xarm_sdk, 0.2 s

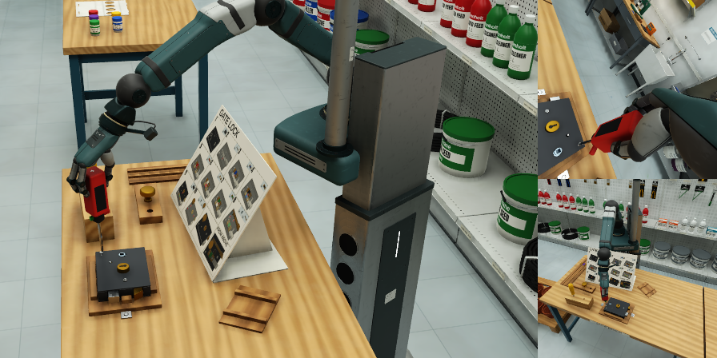R 208 673 231, 13 -3 -99, 5 100 -3, 36, tips 14 20 124, 24 70 125, 6 72 126. Base. Camera -1122 1404 1080, 63 -61 -48, -68 -73 3
arm.set_servo_cartesian([208.1, 673.1, 230.7, -178.3, 7.5, 177.4])
arm.set_gripper_position(321)
arm.move_thumb(14.4, 19.9, 124.1)
arm.move_index(23.8, 70.5, 125.3)
arm.move_middle(6.2, 71.9, 125.7)
base.move(0.0, 0.0, 0.0)

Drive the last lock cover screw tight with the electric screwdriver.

arm.set_servo_cartesian([208.4, 672.4, 225.5, -178.1, 7.4, 177.5])
arm.set_gripper_position(190)
arm.move_thumb(17.1, 47.1, 117.0)
arm.move_index(22.1, 58.5, 122.4)
arm.move_middle(5.4, 57.7, 120.7)
base.move(-0.1, 0.0, 0.0)
